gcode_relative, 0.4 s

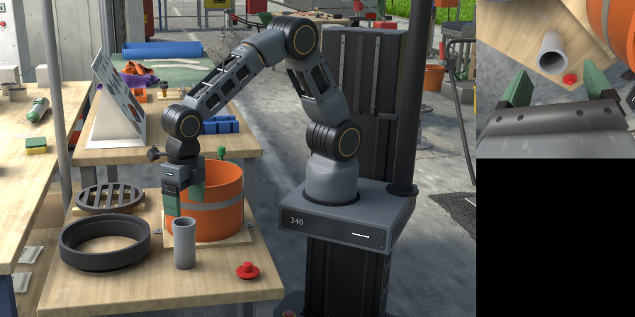R 469 -206 156, -1 0 -100, -100 4 1, 80. Base. Camera 1423 443 668, -83 -45 -33, -47 88 0

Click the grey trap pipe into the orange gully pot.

G91 G1 X0.7 Y-0.6 Z-1.7
